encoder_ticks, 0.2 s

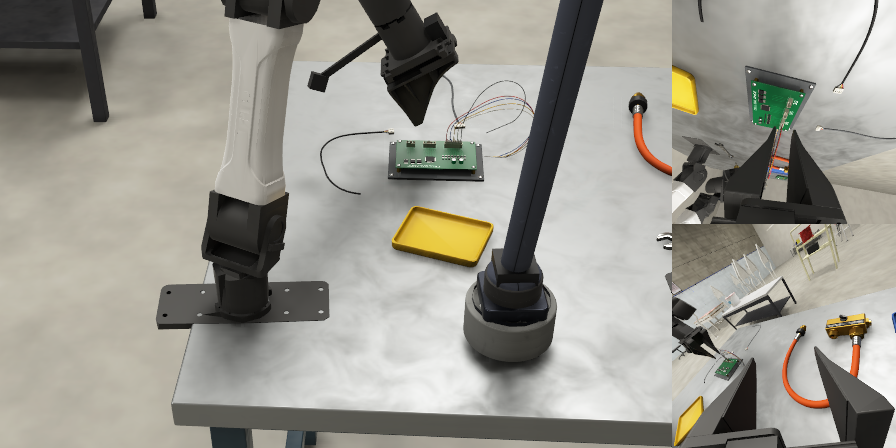R joints -59 -23 165 28 12 120, 286 -338 125, 86 47 -20, 39 -86 -33, 75. L joints 29 17 98 53 63 -61, 367 78 66, -6 -49 -87, 100 -7 -3, 21. Camera -869 194 809, 80 0 -60, -2 -100 -2
1373,1782,3927,2372,2182,3413,75,2380,2242,3161,2649,2760,1350,21

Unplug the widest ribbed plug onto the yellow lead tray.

1373,1782,3927,2372,2182,3413,75,2380,2244,3161,2649,2760,1350,21
